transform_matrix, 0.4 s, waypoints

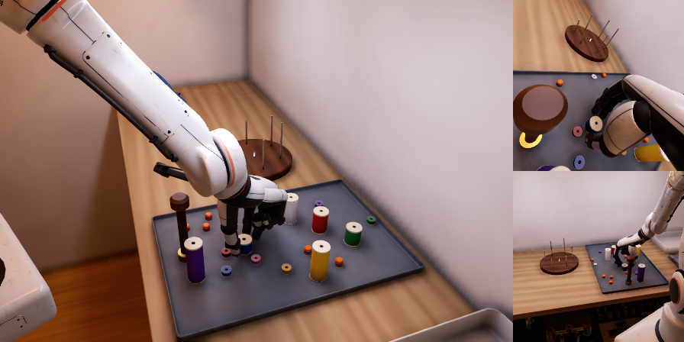R 535 -194 39, -1 0 -100, 95 33 -1, 43, tips 22 35 177, 33 99 178, 9 99 178, -14 57 94, -30 55 85. Base. Camera 112 -676 603, 58 62 -53, 73 -68 1
matrix: -0.326 0.945 -0.010 0.535 0.945 0.326 0.003 -0.194 0.006 -0.008 -1.000 0.039; gripper: 0.043; thumb: 0.022 0.035 0.177; index: 0.033 0.099 0.178; middle: 0.009 0.099 0.178; ring: -0.014 0.057 0.094; little: -0.030 0.055 0.085
base: 0.000 0.000 0.000

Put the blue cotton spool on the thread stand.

matrix: -0.326 0.945 -0.006 0.536 0.945 0.326 0.000 -0.195 0.002 -0.005 -1.000 0.039; gripper: 0.039; thumb: 0.022 0.039 0.177; index: 0.033 0.095 0.178; middle: 0.009 0.096 0.178
